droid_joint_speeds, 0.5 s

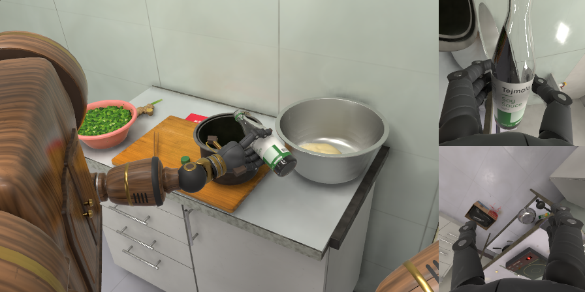R joints 53 0 61 0 -114 -90, 700 -236 274, 0 0 -100, 0 100 0, 126, tips 0 -75 145, 23 74 147, 0 74 147, -23 74 147. L joints -18 23 109 -69 -30 -105, 553 433 231, 93 38 0, 11 -26 96, 55, tips 0 37 144, 23 -36 146, 0 -36 146, -23 -36 146. Torso joints 915. Camera 287 -490 915, 12 80 -58, 97 -21 -8

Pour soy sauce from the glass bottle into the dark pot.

[0.00, 0.00, 0.00, 0.00, 0.00, 0.00, 0.00, 0.000, 0.000, 0.000, 0.000, 0.000, 0.000, 0.000, 0.000, 0.000, 0.000, 0.000, 0.000, -0.01, 0.01, 0.02, 0.04, -0.01, -0.02, 0.68, 0.000, 0.000, 0.000, 0.000, 0.000, 0.000, 0.000, 0.000, 0.000, 0.000, 0.000, 0.000, 0.000]
